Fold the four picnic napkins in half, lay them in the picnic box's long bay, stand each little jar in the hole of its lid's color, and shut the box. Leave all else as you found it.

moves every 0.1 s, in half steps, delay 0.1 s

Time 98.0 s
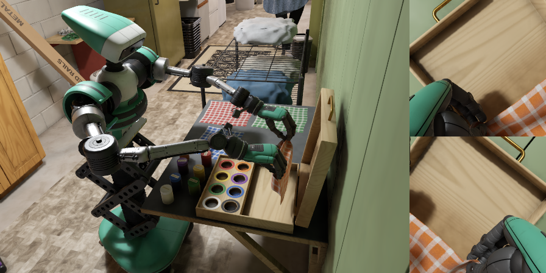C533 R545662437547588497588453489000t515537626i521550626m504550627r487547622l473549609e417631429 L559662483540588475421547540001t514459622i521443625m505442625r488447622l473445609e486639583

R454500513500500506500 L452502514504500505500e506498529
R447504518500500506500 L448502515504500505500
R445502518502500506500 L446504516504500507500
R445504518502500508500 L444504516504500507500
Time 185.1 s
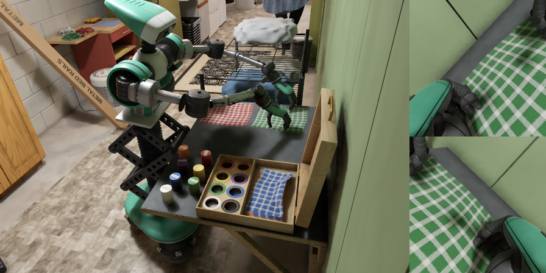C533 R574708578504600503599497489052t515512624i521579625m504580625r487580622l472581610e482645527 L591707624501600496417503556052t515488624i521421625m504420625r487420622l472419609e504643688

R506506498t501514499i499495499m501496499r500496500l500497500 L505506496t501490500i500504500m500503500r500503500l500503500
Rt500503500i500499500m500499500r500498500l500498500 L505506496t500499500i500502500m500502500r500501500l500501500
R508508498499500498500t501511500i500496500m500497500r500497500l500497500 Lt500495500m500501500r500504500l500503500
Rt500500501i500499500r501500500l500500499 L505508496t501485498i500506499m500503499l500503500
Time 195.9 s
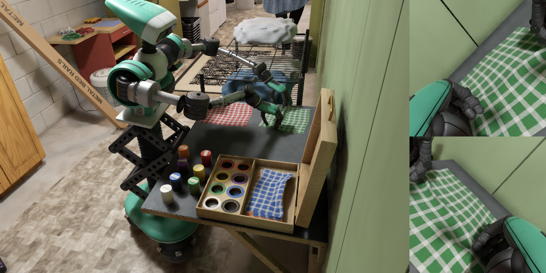C533 R568707583514599502599486491033t515523624i521571625m504571625r487572622l472573609e480644521 L584706626510599489419514557033t515477624i521429625m504429625r487428622l472426609e496642698

R487506504 L487506504
R481506506 L481504506
R477504507t501495501 L477502507t501504500
R475504507 L476502509
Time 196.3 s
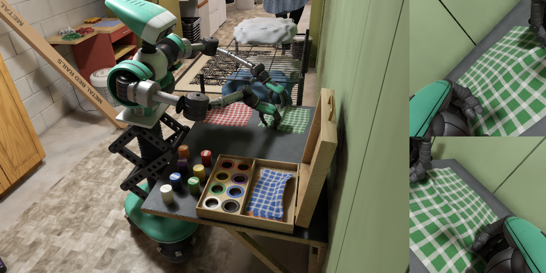C533 R565707584515599502599485491028t515527623i521571625m504571625r487572622l472573609e480645520 L581707627510599489419514557030t514474624i521429625m504429625r487428622l472426609e495642699

R473504508t500492501 L476502509t501506501
R473504508t500491501 L476502509
R475504507t500490501 L476502509t501506501
R475504507t501490501 L478502509
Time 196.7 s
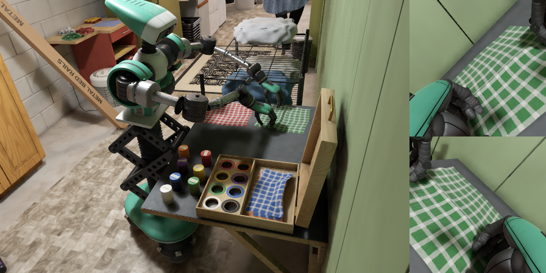C533 R560707585515599502599485491030t515526624i521571625m504571625r487572622l472573609e479645518 L576707629510599490419514557031t515475624i521429625m504429625r487428622l472426609e492641703

R475504507 L477502507t501507501
R473506508t501491502 L475502507
R475504507t500491502 L476502509
R475504507 L478502509t501507501
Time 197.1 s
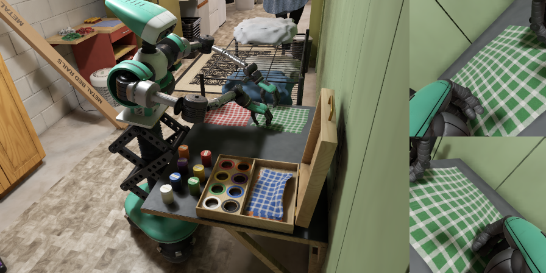C533 R555707586515599502598485491031t515524624i521571625m504571625r487572622l472573609e478645517 L572707630510599490419514557033t515477624i521429625m504429625r487428622l472426609e489640706

R481496506t500490501 L485494504
R490484503 L492482502
R502472499 L504470499t500504501
R511466495501500502500t500503500 L512466497501500502500t499497500
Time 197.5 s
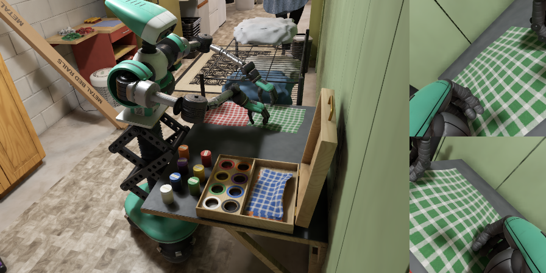C533 R553705587515599502599486491040t515515625i521571625m504571625r487572622l472573609e478644516 L569705631510599490419514557039t516483625i521429625m504429625r487428622l472426609e486639708

R526470488501500504500t500506499 L526470490501500504500t499495499
R546472480500502506500t500507499 L547472484504500505500
R559474474500502508500 L561474480504500507500e548498457
R563474471500502508500 L564474477504498507500
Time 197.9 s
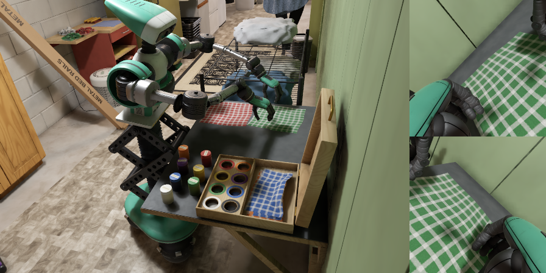C533 R559699584511599502599489490035t515521624i521571625m504571625r487572622l472573609e479641516 L576698629507599491419511557034t515478624i521429625m504429625r487428622l472426609e490639705

R555476476502502508500 L557476479506498507500
R544480479502502506500 L546482485506498505500
R528486488 L529486492
R513494494 L512494497
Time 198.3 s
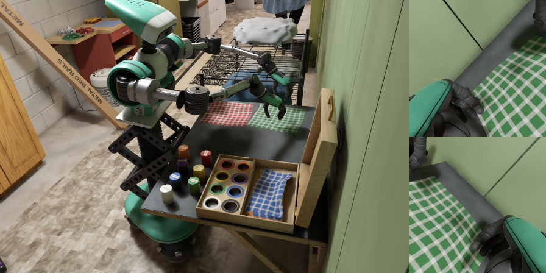C533 R570694579505600503599495489034t515522624i521571625m504571625r487572622l472573609e481638521 L587694625502600494417505556034t515478624i521429625m504429625r487428622l472426609e500638695

R502498499 L502498499500500500500
hold
hold
R498502501
R498510499500502500500 L499510498500502500500
